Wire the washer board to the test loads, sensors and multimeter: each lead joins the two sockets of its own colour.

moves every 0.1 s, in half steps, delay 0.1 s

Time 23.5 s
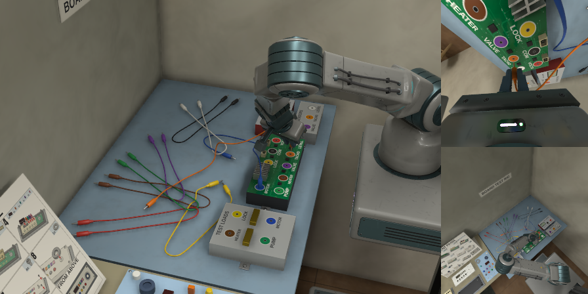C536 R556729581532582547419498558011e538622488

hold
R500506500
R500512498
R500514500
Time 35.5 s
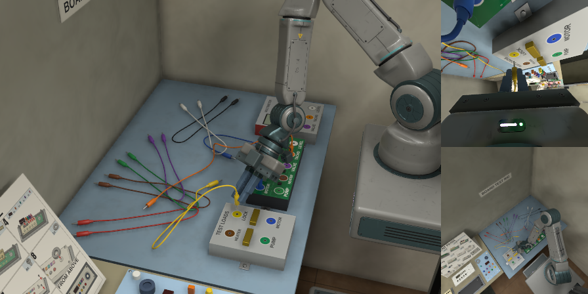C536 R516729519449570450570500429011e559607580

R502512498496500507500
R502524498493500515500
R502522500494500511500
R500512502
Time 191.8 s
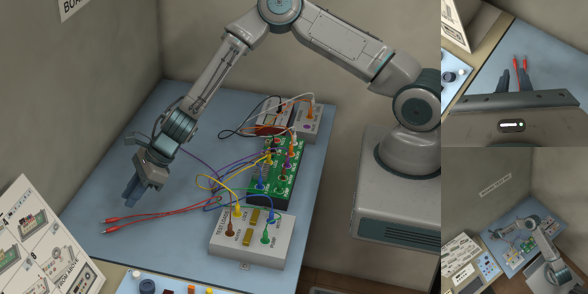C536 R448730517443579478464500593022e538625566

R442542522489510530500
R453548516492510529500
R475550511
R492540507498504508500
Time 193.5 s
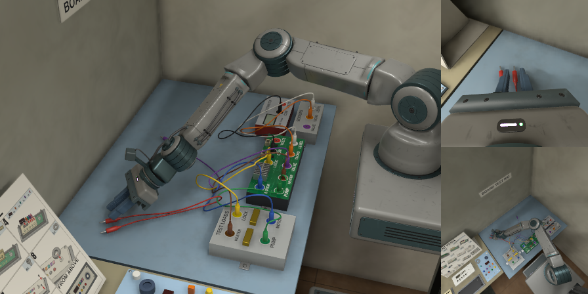C536 R437743520427564478471500596022e539660581

R500532498500496500500
R500520502
hold
R500504500500500500478
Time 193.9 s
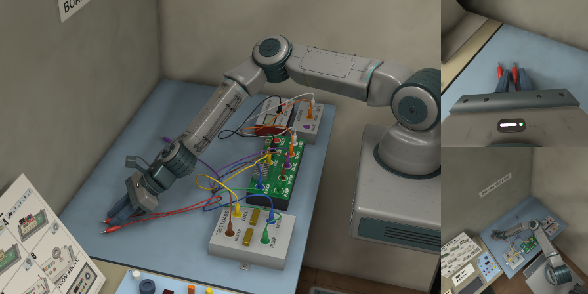C536 R437748520427564476469500595022e539665581

hold
hold
hold
hold
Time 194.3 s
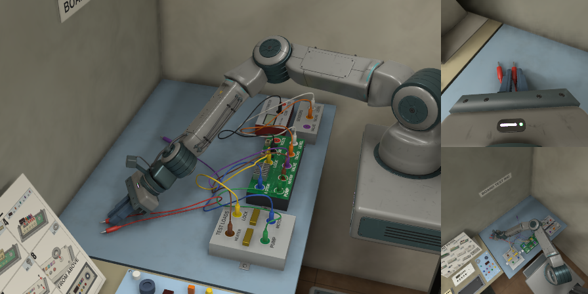C536 R437748520427564476469500595010e539665581

hold
R502470498501502496500e497464497
R503432497502506492500e495422493
R506400501502510490500
R515394507502512490500
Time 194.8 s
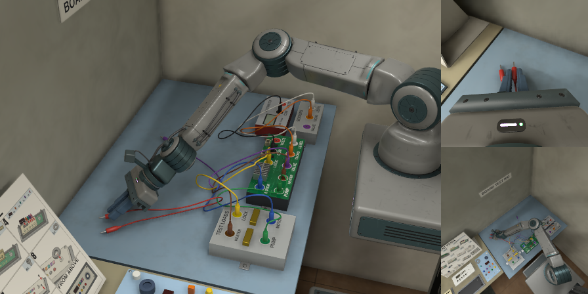C536 R438741520428566478471500596010e539658580

R518390512503514488500
R521392515503514488500e520374474
R523392515503514488500e530382476
R525392518503514488500e536392475
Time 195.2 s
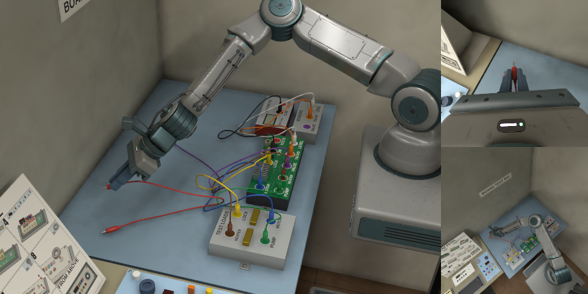C536 R441718522431572486480500598010e541631576

R525392518503514486500e540404478
R525392518501512486500e542420485
R523392517501512488500e543434491
R522392519501514488500e542448497
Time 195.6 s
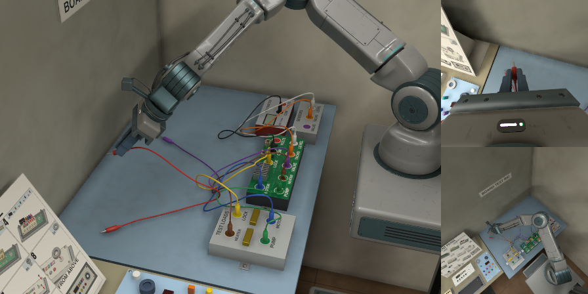C536 R446695526437578494490500600010e550610572

R523392517501514488500e540454496
R523394517499514487500e536458496
R525392518499514487500e532462493
R522392519499514487500e529466490
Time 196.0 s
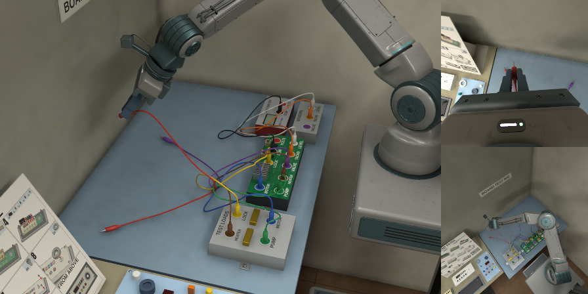C536 R451672530444583500501500600010e558600571

R522394519501514488500e524470485
R522392519501514488500e520474482
R522392519499514487500
R522392519499514487500
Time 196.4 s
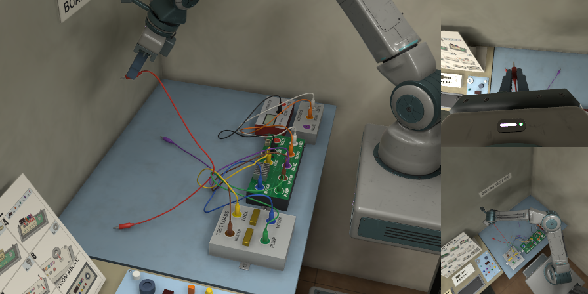C536 R456649534452587506511500599010e564593568

R520392519499514487500
R521392517498514489500
R522394519496514489500
R522394521496514489500
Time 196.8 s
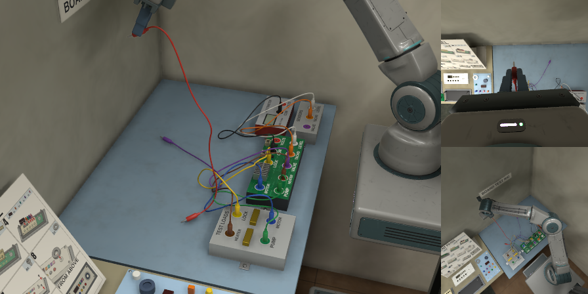C536 R461625538461591509521500598010e566588562

R522394521498514491500
R522394519500514498500
R526392520501514513500e511482476
R530392523501512525500
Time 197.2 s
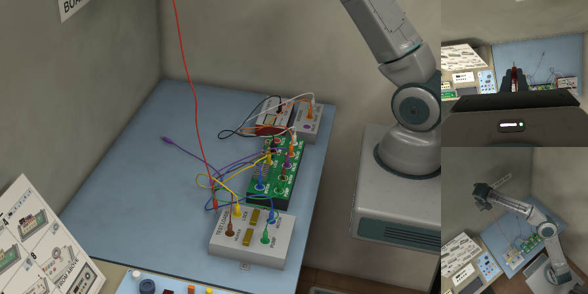C536 R466602542466594510531501595010e563586553

R531392525501512531500
R530390523501512533500
R529390519501510533500
R528392523500510535500
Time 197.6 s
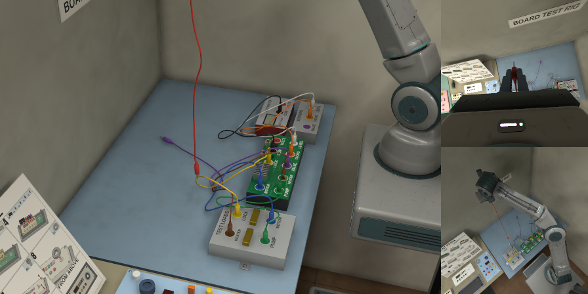C536 R472579547449585515539508592010e573579551

R526394528502510537500
R522406531500510535500
R501468541496512518500e517496516
R476538554490512498500e483514531
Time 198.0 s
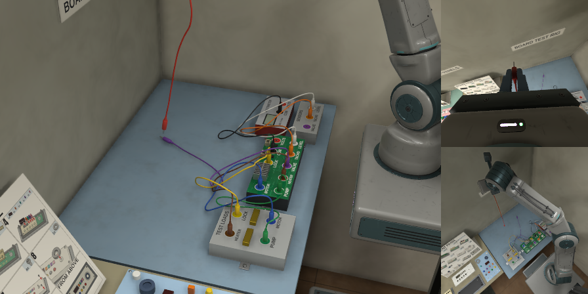C536 R478556553430569519542518589010e585573550

R459584556485512484500
R459598546482512480500
R466600535482512480500
R465602537482512482500
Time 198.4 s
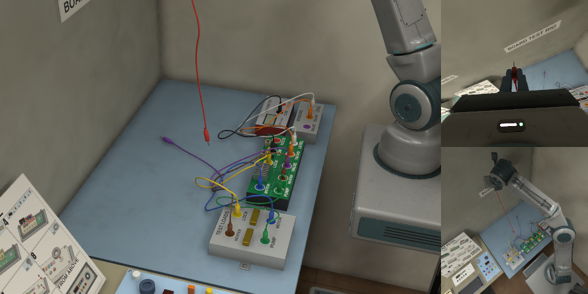C536 R471570563437575519551523583010e579578556

R468604542482512482500
R477602540482512480500
R496600538481514475500
R515596536480514471500e473536537
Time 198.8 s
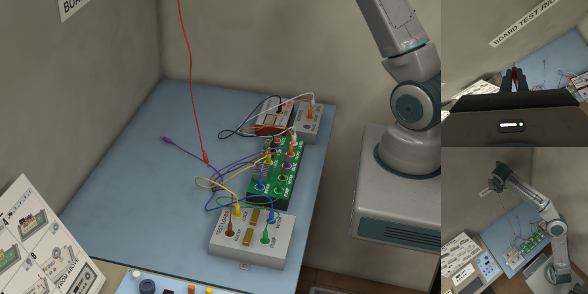C536 R465592572450586513562525574010e571585563

R531586534480512469500
R538578531480510469500
R543574528481510467500
R543574528479510467500
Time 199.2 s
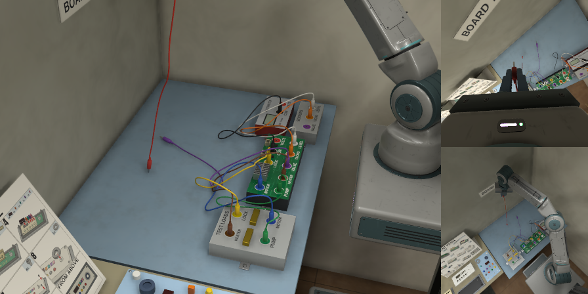C536 R470611579471596503574521565010e567591570

R543574530479510467500
R543576530481510467500
R545576528480510469500
R544578530478510469500
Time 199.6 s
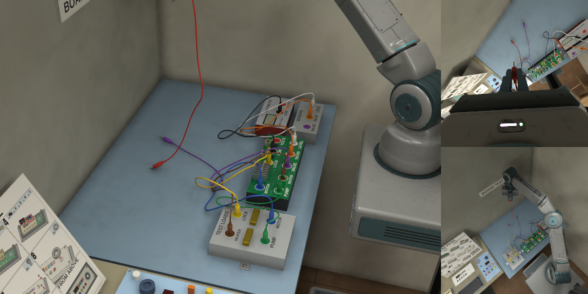C536 R479627585494599489582511556010e564598576

R546580533478510471500
R546582533481510473500e508544549
R550584532483512482500
R554588532488514491500
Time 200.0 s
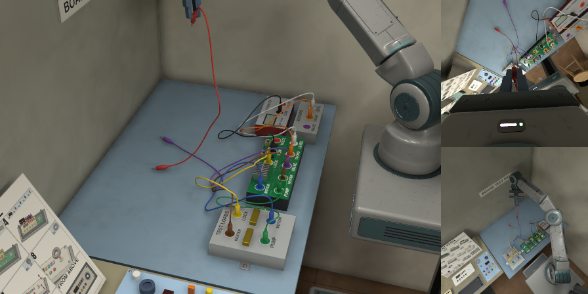C536 R489644591514596474587500549010e564607586

R556590533489514494500
R555588531489514495500
R553590530489514495500
R554590532489514495500
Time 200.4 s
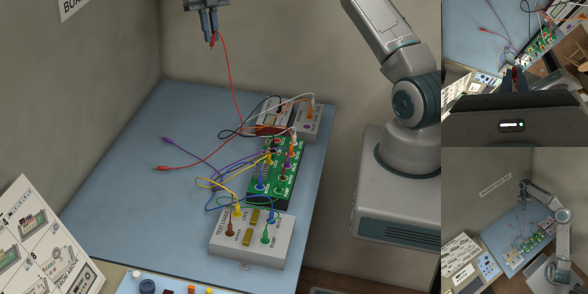C536 R501664598516592464592499539010e576611598

R556588533489514495500e550538544
R557588531489514495500
R560588524490512498500
R566584515490512498500
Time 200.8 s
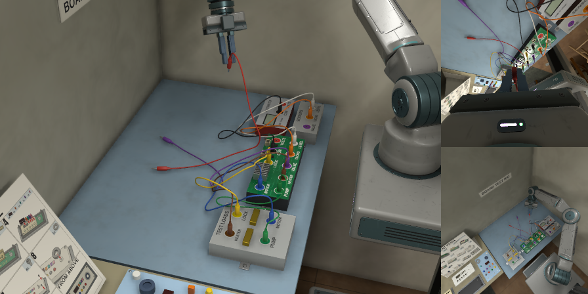C536 R513683605515588454596499529010e587619607

R574578500488514497500
R581572487488514497500
R583566475488514497500e579518522
R585562470488514497500e580520518
